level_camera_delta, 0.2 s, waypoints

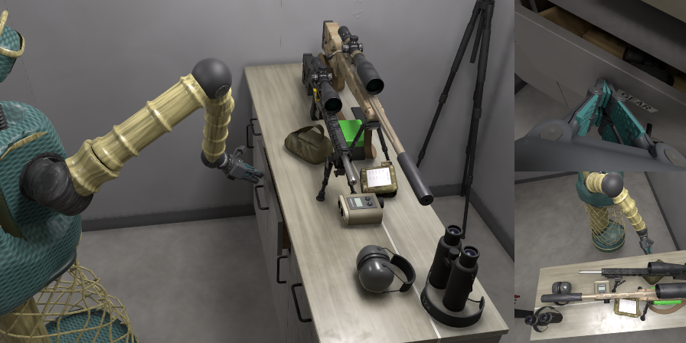R -12 1217 1615, 69 65 31, 40 1 -92, 0. Camera 2076, 0 59 81, 100 1 0

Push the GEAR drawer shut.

R535499505500500499501
